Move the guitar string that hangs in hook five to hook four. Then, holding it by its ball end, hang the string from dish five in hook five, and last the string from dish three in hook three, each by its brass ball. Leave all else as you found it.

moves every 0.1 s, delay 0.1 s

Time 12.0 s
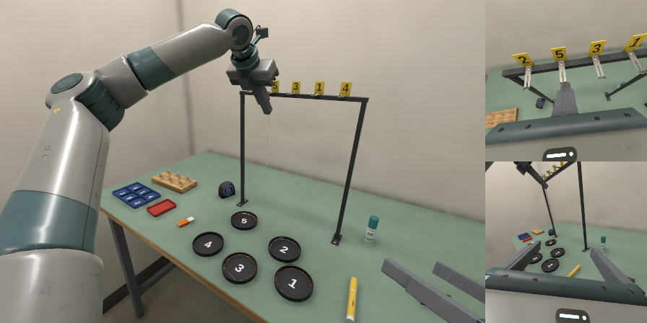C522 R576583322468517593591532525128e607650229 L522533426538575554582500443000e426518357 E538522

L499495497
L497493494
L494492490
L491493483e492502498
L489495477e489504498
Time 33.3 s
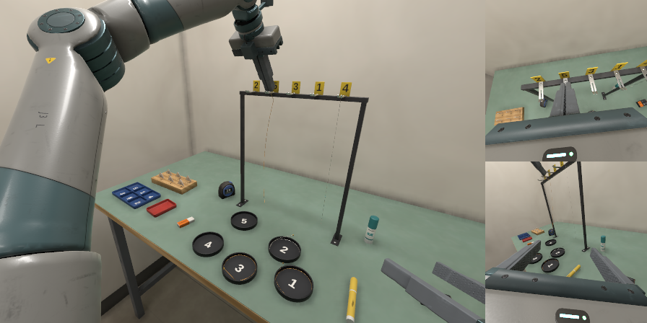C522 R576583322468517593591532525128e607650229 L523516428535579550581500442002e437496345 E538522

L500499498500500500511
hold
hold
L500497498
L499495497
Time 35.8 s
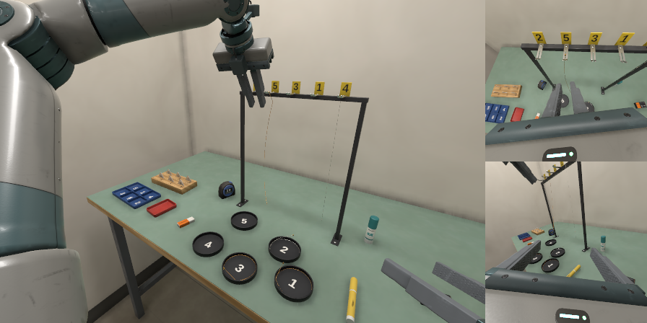C522 R577583322468517593591532525128e607650229 L511530407524580555594495466022e419496338 E538522

L486553465496477497500
L486553466496477498500
L485553465496477498500
L485553465496477498500
L485553465496477497500
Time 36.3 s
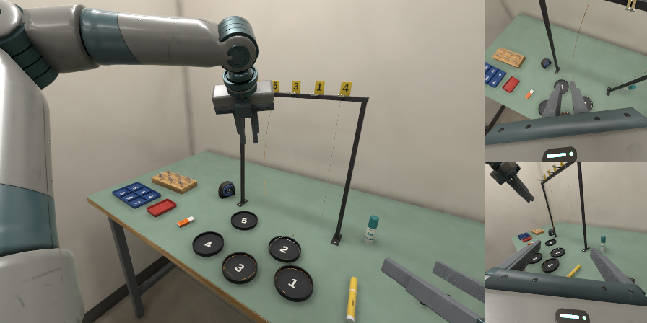C522 R577583322468517593591532525128e607650230 L505552393508582557600491499022e417495336 E538522

L486554465495476497500e513497505
L485554465495476497500e517497507
L486554465495476498500e521498509
L486553465496477498500e520505515
L486553465496477498500e521512521
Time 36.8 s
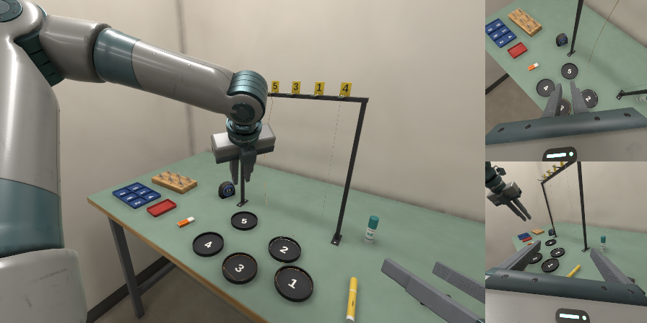C522 R577583322468517593591532525128e607650230 L499576379492585552593488534022e423494338 E538522

L485553465496477497500e522513522
L485554465496477497500e523515523
L485553465496477497500e525518524
L486553465496477498500e523528530
L487552469496479498500e522530529
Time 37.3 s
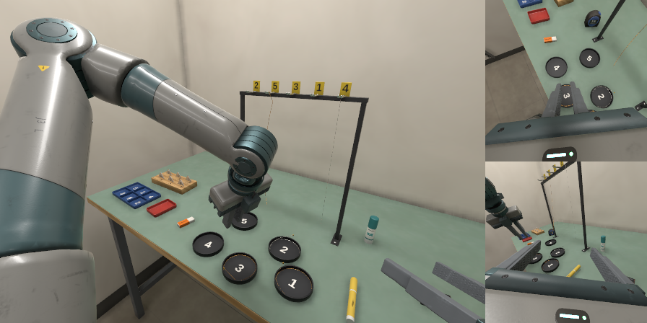C522 R577583322468517593591532525128e607650229 L493599365480588543577487563022e431501348 E538522

L488551474496482498500e521529526
L491545482497487498500e519523520
L493538488498491499500e516519517
L496527493e512515512
L498518497
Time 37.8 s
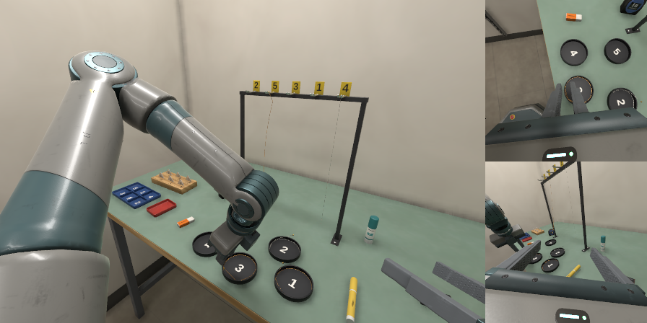C522 R576583322468517593591532525128e607650229 L489617358474590535563488577022e439511357 E538522

L499509499
hold
L500500499
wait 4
L500499499
hold
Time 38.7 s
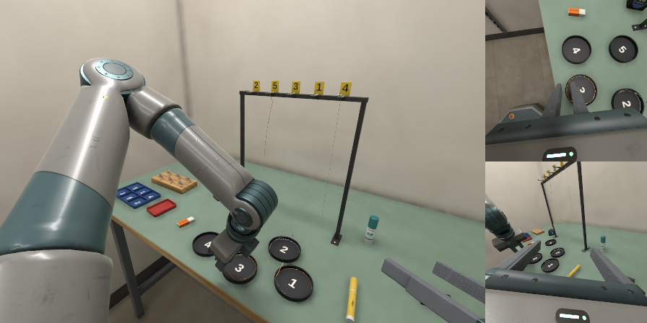C522 R576583322468517593591532525128e607650229 L489620358474590535563488577022e440512358 E538522

hold
L500502500
L499505502500500500493
L497510504
L496513505
L496512504
L497509503
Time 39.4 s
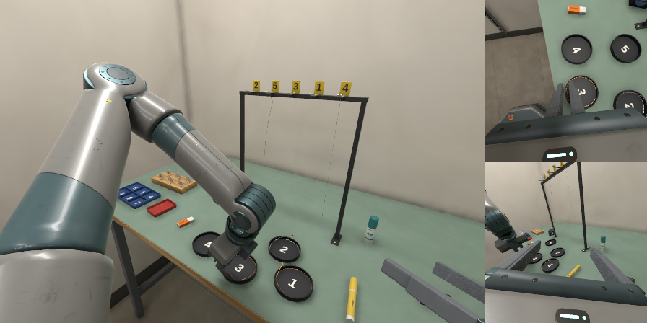C522 R576583322468517593591532525128e607650229 L488624360474590535563488577015e440515359 E538522

L498505501
L499502500
hold
L500499499501500500485
hold
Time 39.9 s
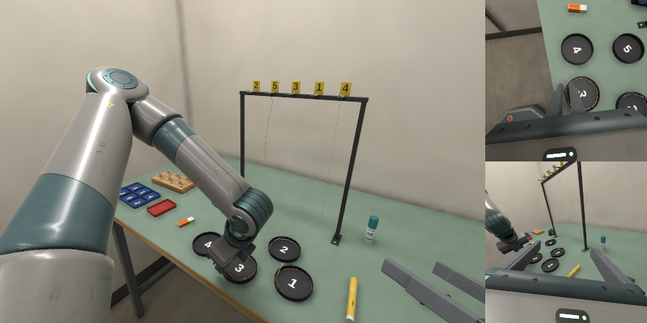C522 R576583322468517593591532525128e607650229 L488625360474590535563488577015e440516360 E538522

hold
L500499499500500500500
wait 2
L500494499
L500487499
L501475500500502500500e489489492
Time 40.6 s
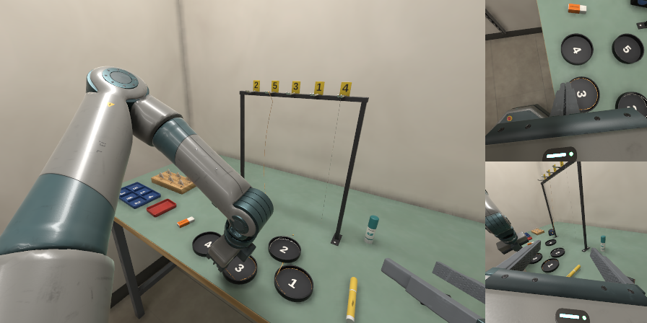C522 R576583322468517593591532525128e607650229 L488624360474590535563488577002e439515359 E538522

L502464501501505500500e484484487
L504452503502510501500e479479482
L505443505503515502500e475475478
L507436507503520503500e473475475
L509433509503522503500e471477474
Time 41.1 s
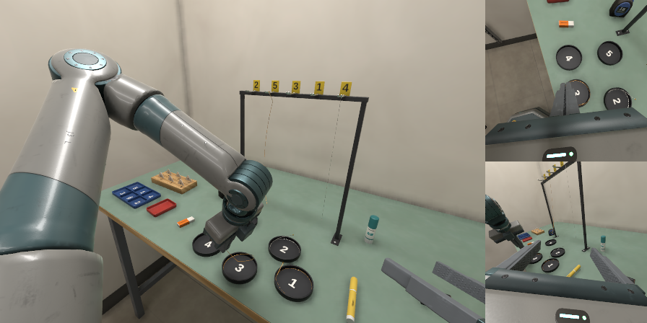C522 R576583322468517593591532525128e607650229 L489605362479589541574487566002e429506351 E538522

L510433510504524503500e471482475
L511434511504524503500e473486477
L513435513504524503500e476490480
L516435516504524503500e479492483
L518436519504525503500e483495487
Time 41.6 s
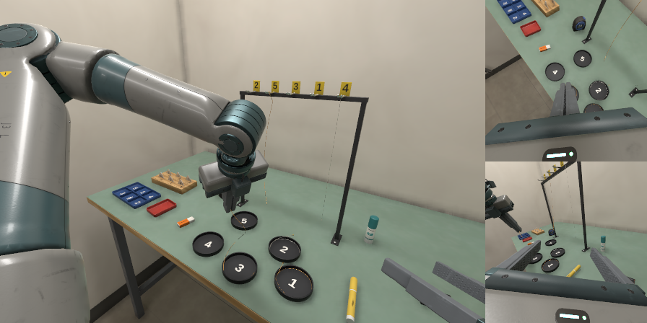C522 R577583322468517593591532525128e607650230 L495577368492586550593488536002e418500342 E538522

L519437520505525503500e487496489
L520438521505525503500e490497492
L521438521505524502500e493497494
L522439522504524502500e498497496
L524441525504525502500e503497499
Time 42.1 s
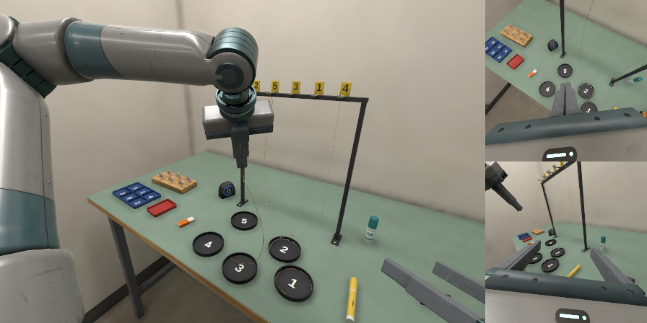C522 R577583322468517593591532525128e607650229 L503552377507583555600491500002e413499338 E538522

L528443529505525503500e509497502
L532446533505525503500
L535449536505525503500
L537450539505524502500
L537453539505523502500
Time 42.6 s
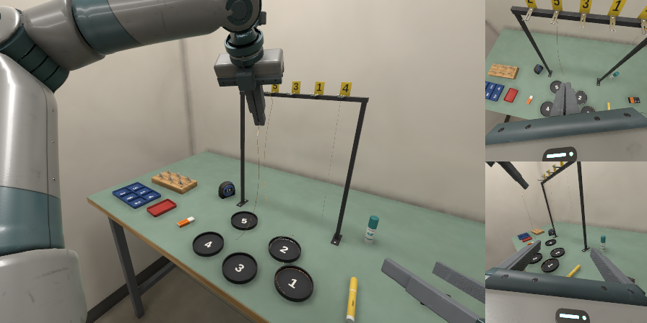C522 R577583322468517593591532525128e607650230 L516529391524581553593496464002e420497339 E538522

L536456538504521501500
L532463535504518501500
L527471530503513501500
L519481522503508500500
L512489513
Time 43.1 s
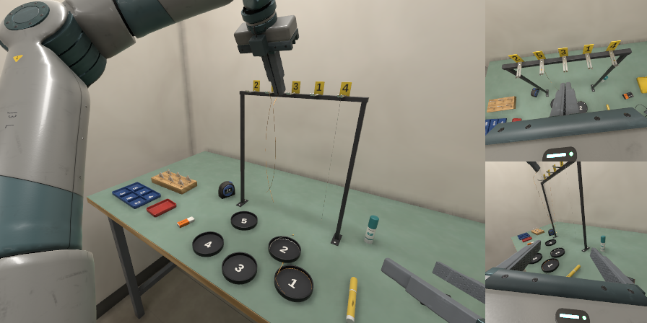C522 R576583322468517593591532525128e607650229 L529515406534580549582500443002e433494343 E538522

L506495506
hold
hold
hold
hold
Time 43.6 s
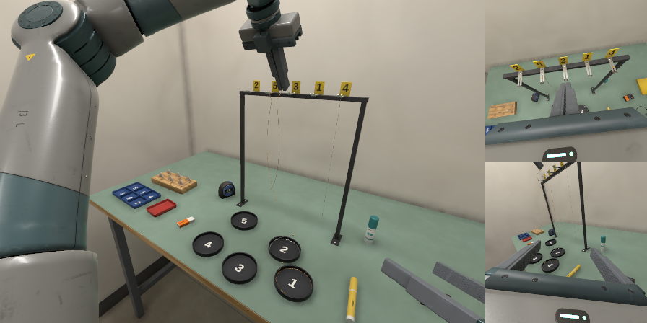C522 R576583322468517593591532525128e607650229 L530514408535579550582500442002e435494343 E538522

hold
hold
hold
hold
hold
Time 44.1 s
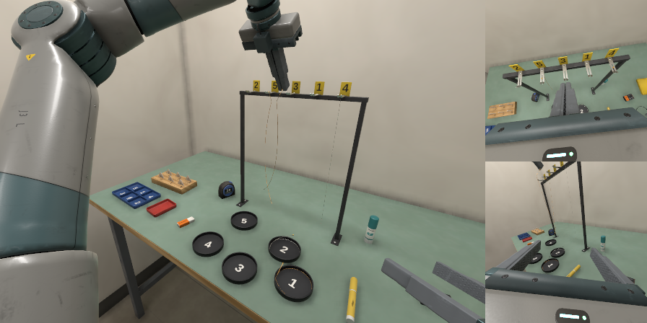C522 R576583322468517593591532525128e607650229 L530514408535579550582500442002e435494343 E538522

hold
hold
L501498499
L503499501
L506499505
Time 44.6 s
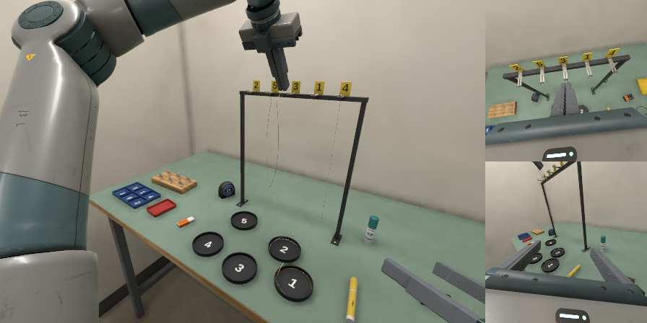C522 R576583322468517593591532525128e607650229 L531514408535579550582500442002e435494343 E538522

L510500510
L512500514
L514500516
L513500516
L512501515
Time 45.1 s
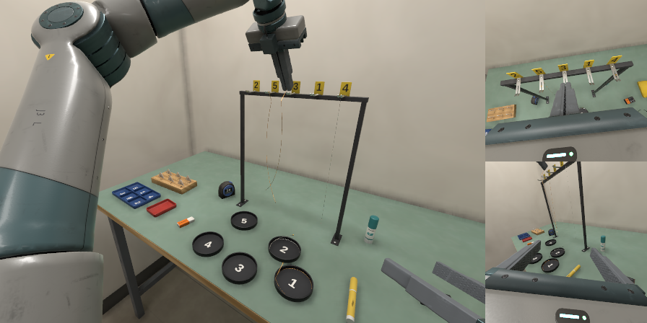C522 R576583322468517593591532525128e607650229 L535514414535580549582500442002e442494345 E538522

L510502512
L507503509
L504503505
L502501502
L501500500
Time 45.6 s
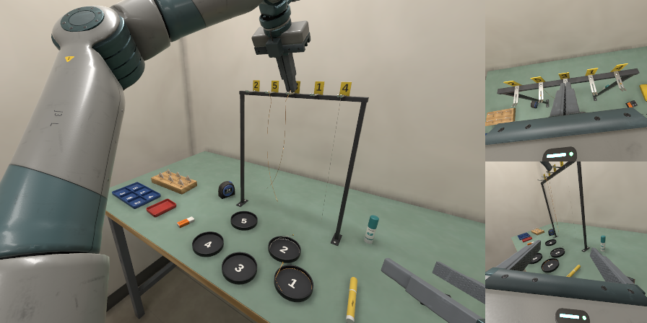C522 R576583322468517593591532525128e607650229 L538516419535579550582500442002e445495346 E538522

hold
hold
hold
hold
hold
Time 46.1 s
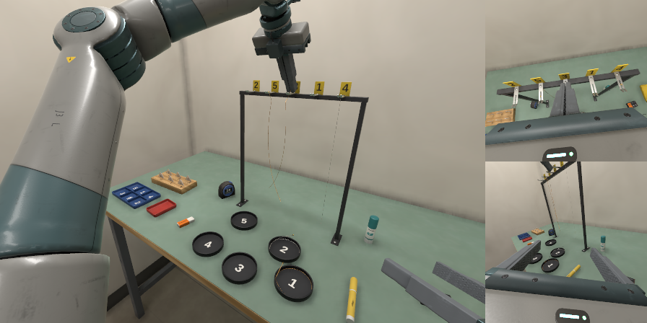C522 R576583322468517593591532525128e607650229 L538516419535579550582500442002e446495347 E538522

hold
hold
hold
hold
hold
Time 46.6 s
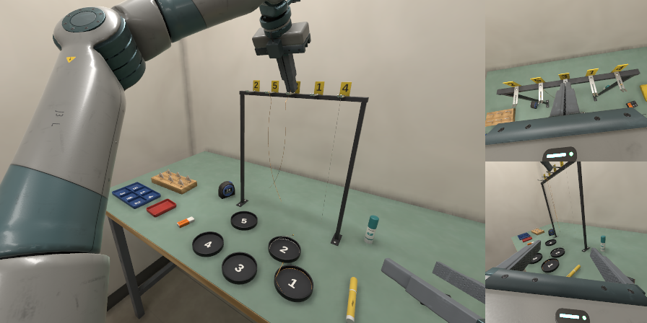C522 R576583322468517593591532525128e607650229 L538516419535579550582500442002e446495347 E538522

hold
hold
hold
L500499498500499500511
hold
hold
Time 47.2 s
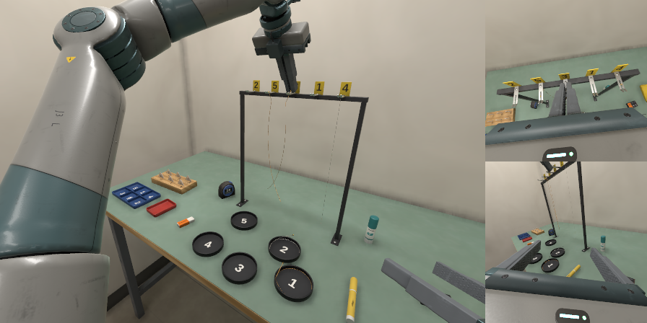C522 R576583322468517593591532525128e607650229 L538516419535579550582500442013e446495346 E538522

hold
L500498498
L499496497
L498493495500500500505
L495489491
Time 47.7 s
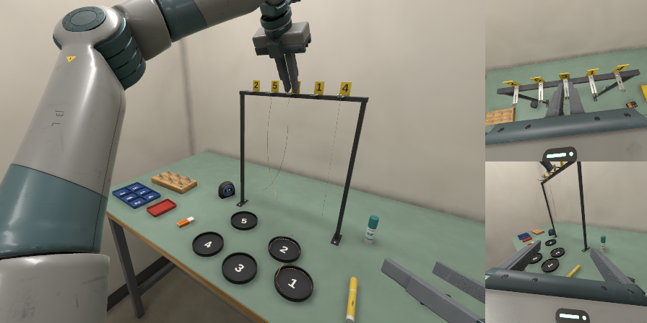C522 R576583322468517593591532525128e607650229 L538516419535579550582500443013e446495346 E538522

L490488484500500500523
L483490474e481498495
L476492466500500500540e471499494
L472495460500500500528
L471496458500500500520
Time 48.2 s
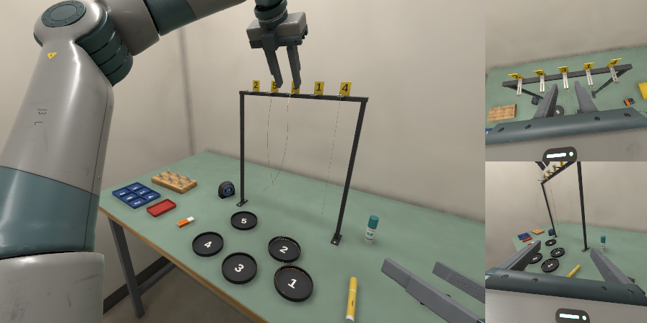C522 R576583322468517593591532525128e607650229 L532512410535579550582500443056e436494343 E538522

L471498458
L474498462499500501507
L480498470
L487498479
L493499488
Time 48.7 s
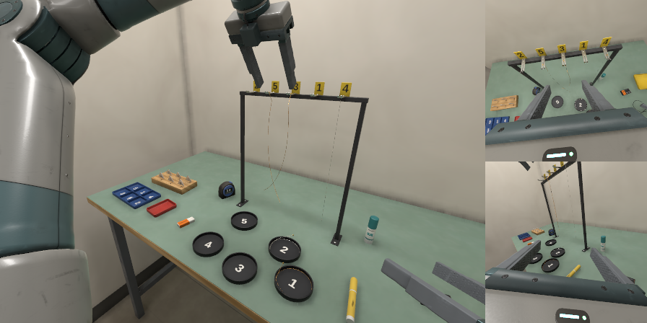C522 R577583322468517593591532525128e607650229 L522512396535579550582500443080e425494339 E538522

hold
hold
hold
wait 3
L501498497
hold
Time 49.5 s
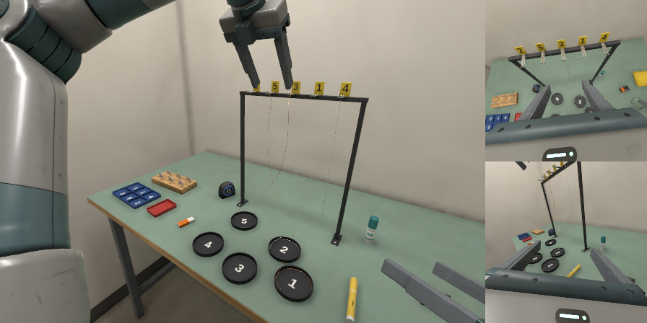C522 R577583322468517593591532525128e607650229 L520512393534580550582500443080e423494338 E538522

hold
L500499498
hold
hold
hold
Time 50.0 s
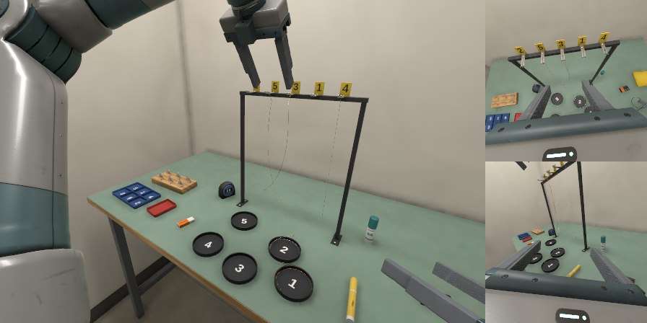C522 R577583322468517593591532525128e607650229 L520511393534580550582500443080e423494338 E538522

hold
hold
hold
hold
hold
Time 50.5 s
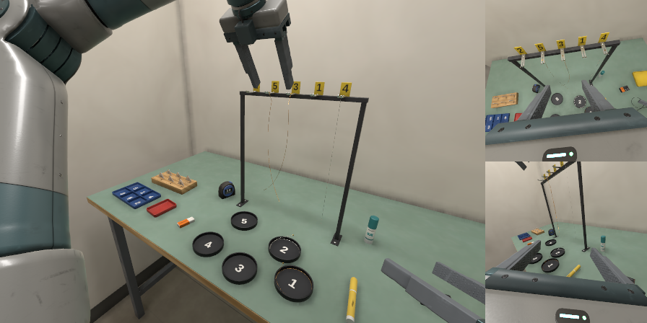C522 R577583322468517593591532525128e607650229 L520512393534580550582500443080e423494338 E538522

done
